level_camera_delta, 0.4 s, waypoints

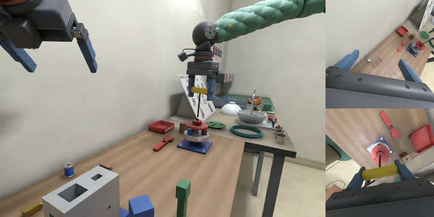R 140 83 622, 0 100 0, -59 0 80, 79. L -200 -4 344, -2 67 74, 100 -3 6, 110. Camera 283, 1 22 98, 100 -4 0

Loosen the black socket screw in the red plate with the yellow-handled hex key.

R500500502500501500490 L500500501500500500500
